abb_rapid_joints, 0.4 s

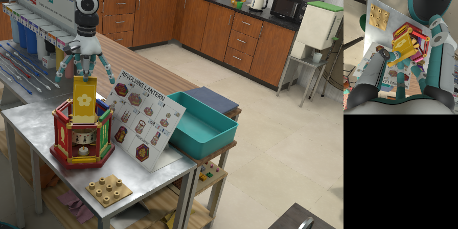R joints 38 13 119 -3 49 -91, 406 -277 1194, -3 -2 -100, 56 82 -4, 7, tips 0 -12 146, 89 -29 145, 6 9 146, -7 9 146, -89 -29 145. Torso joints 883. Base. Camera -258 -1159 1715, 70 51 -50, 65 -75 14
MoveAbsJ [37.6,13.0,118.8,-2.7,48.9,-91.4], vmax, fine, tool0;
g_MoveTo 7.3;
Set_thumb [0.0,-12.1,145.9];
Set_index [89.3,-29.5,145.0];
Set_middle [6.3,9.5,145.7];
Set_ring [-6.5,9.4,145.7];
Set_little [-89.3,-28.9,145.3];
Set_torso [883.4];
Set_base [0.0,0.0,0.0];

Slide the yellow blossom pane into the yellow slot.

MoveAbsJ [38.4,12.0,120.0,-0.7,47.4,-94.0], vmax, fine, tool0;
g_MoveTo 7.7;
Set_thumb [0.0,12.9,126.9];
Set_index [89.4,-29.4,145.2];
Set_middle [-2.6,-11.3,130.0];
Set_ring [2.2,-11.2,131.3];
Set_little [-89.8,-29.0,145.1];
